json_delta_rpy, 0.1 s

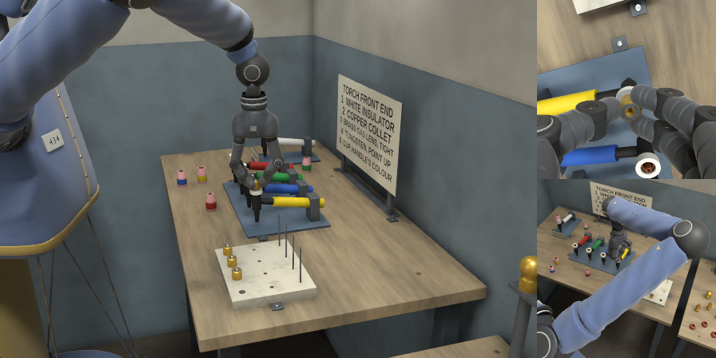R 640 -43 137, 0 0 -100, -100 2 0, 7, tips 0 -16 176, 15 13 177, -15 14 177. Base. Camera 732 -1221 611, -5 93 -37, 100 4 -2

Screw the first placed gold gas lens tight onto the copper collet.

{"arm": {"position": {"x": 0.3, "y": 0.1, "z": 0.0}, "rotation": {"roll": 0.0, "pitch": -0.1, "yaw": -10.4}, "grip": 0.00}}
